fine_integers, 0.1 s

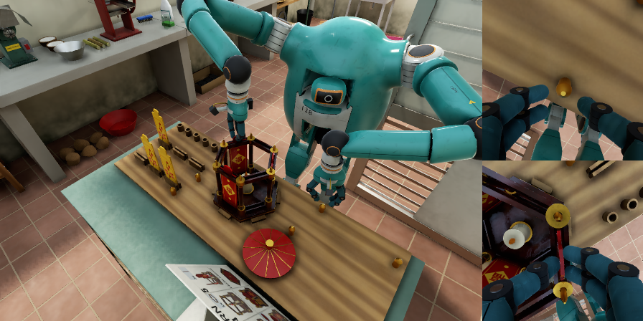R 395 -188 226, -5 -7 -100, -64 -77 9, 2, tips 0 -11 145, 12 8 147, -12 9 147. L 377 128 79, -3 6 -100, 25 -97 -7, 29, tips 0 24 145, 12 -22 146, -12 -22 147. Base. Camera 960 189 776, -60 -39 -70, -52 85 -2
39457,-18763,22564,28744,-10373,-293,211,0,-1083,14545,1151,824,14716,-1151,851,14677,37716,12833,7851,-30497,-3916,259,2886,0,2384,14513,1151,-2209,14646,-1151,-2215,14656,0,0,0

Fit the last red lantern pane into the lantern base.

39679,-18987,24764,28700,-10499,-298,272,0,-983,14545,1152,724,14716,-1152,751,14677,37735,12831,7895,-30498,-3917,247,2922,0,2309,14507,1151,-2201,14648,-1151,-2249,14664,5,0,0
